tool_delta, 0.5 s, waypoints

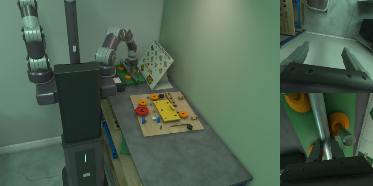R 4 1023 1747, -1 100 1, 91 0 42, 26. L -635 716 1460, 0 100 0, -95 0 -33, 94. Base. Camera 1082, 5 58 81, 100 -8 0

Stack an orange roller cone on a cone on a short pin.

R500500485500500500510 L500500500500500500500 B500500500
